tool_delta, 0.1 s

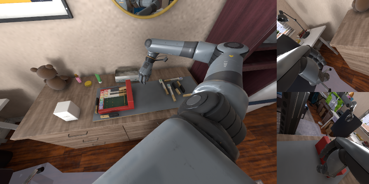R 43 484 472, -1 100 -2, -64 -2 -77, 20, tips 17 28 123, 25 65 125, 6 65 125, -13 40 66. L -625 474 -64, 0 100 2, 89 1 -46, 23, tips 17 -27 124, 25 -67 125, 6 -67 125, -14 -68 121. Base. Head -38 52. Camera 649, -2 79 61, 100 2 0

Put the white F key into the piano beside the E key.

R529463506500499518499t500500500i500500500m500500500r500501499 L500500500500500500501t500500500i500500500m500500500r500500500 B500500500
